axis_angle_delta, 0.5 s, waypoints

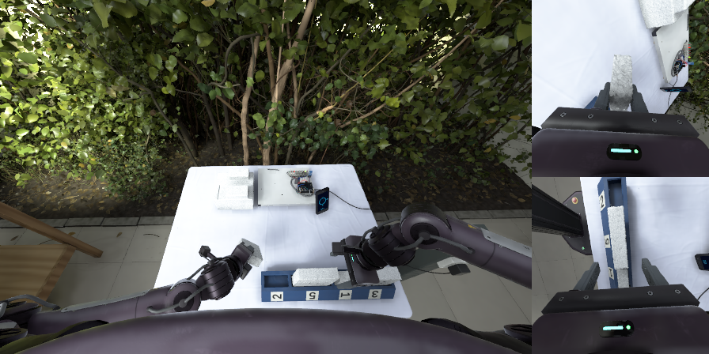R 269 -213 193, 0 25 -97, 100 1 0, 77. L 334 62 126, 53 -25 -81, 61 -55 57, 32. Base. Camera 129 -1 805, 62 0 -78, 0 -100 0

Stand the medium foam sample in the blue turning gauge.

right position: -0.1 0.0 0.5; rotation: 0.75 -0.15 0.64 0.7
left position: -3.3 -5.4 1.5; rotation: -0.44 0.75 0.50 29.6; gripper: 2.4
base: 0.0 0.0 0.0
